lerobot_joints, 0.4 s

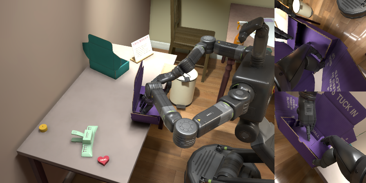R joints 94 8 -89 101 44 -63 61, 485 158 870, 16 14 -98, 73 64 21, 83, tips 19 10 125, 22 108 123, 3 108 125, -13 107 121, -28 105 102. L joints 93 71 -84 110 81 -71 -54, 491 360 838, 32 50 -81, -14 87 48, 53, tips 20 -36 124, 20 -50 123, -1 -157 98, -13 -107 121, -28 -104 102. Torso joints 188. Base. Camera -34 1242 1861, 41 -65 -64, -84 -54 2
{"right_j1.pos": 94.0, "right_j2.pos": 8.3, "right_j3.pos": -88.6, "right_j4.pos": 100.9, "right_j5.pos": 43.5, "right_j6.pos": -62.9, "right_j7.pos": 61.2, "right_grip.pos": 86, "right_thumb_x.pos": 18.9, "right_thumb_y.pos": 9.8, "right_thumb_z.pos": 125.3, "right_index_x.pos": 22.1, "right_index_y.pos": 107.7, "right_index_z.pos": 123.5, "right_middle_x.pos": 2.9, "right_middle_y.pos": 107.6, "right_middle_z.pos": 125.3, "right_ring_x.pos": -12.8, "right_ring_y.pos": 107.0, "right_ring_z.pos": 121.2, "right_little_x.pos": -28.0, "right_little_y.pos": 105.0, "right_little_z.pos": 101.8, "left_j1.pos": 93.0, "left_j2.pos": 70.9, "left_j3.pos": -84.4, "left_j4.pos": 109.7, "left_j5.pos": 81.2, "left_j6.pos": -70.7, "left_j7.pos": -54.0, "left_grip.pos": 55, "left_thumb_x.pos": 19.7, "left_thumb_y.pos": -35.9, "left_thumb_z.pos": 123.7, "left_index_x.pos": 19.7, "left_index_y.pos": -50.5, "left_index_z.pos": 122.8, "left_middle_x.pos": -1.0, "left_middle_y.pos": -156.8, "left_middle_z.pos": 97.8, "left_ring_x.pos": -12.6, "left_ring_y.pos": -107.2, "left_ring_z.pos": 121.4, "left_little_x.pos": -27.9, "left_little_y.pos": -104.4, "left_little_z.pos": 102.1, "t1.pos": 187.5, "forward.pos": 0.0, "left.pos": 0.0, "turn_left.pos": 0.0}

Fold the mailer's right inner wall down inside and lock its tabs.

{"right_j1.pos": 98.9, "right_j2.pos": 2.3, "right_j3.pos": -86.4, "right_j4.pos": 86.3, "right_j5.pos": 68.3, "right_j6.pos": -68.4, "right_j7.pos": 42.4, "right_grip.pos": 71, "right_thumb_x.pos": 14.9, "right_thumb_y.pos": 14.0, "right_thumb_z.pos": 125.3, "right_index_x.pos": 22.2, "right_index_y.pos": 107.5, "right_index_z.pos": 123.5, "right_middle_x.pos": 3.7, "right_middle_y.pos": 105.9, "right_middle_z.pos": 125.6, "right_ring_x.pos": -12.8, "right_ring_y.pos": 106.9, "right_ring_z.pos": 121.2, "right_little_x.pos": -28.4, "right_little_y.pos": 106.1, "right_little_z.pos": 101.2, "left_j1.pos": 92.7, "left_j2.pos": 69.3, "left_j3.pos": -85.9, "left_j4.pos": 109.2, "left_j5.pos": 78.9, "left_j6.pos": -73.3, "left_j7.pos": -54.0, "left_grip.pos": 39, "left_thumb_x.pos": 17.3, "left_thumb_y.pos": -50.1, "left_thumb_z.pos": 119.1, "left_index_x.pos": 19.8, "left_index_y.pos": -40.6, "left_index_z.pos": 117.9, "left_middle_x.pos": 13.1, "left_middle_y.pos": -146.3, "left_middle_z.pos": 109.4, "left_ring_x.pos": -12.7, "left_ring_y.pos": -107.0, "left_ring_z.pos": 121.4, "left_little_x.pos": -27.9, "left_little_y.pos": -104.3, "left_little_z.pos": 102.1, "t1.pos": 186.7, "forward.pos": -0.1, "left.pos": -0.1, "turn_left.pos": 0.0}
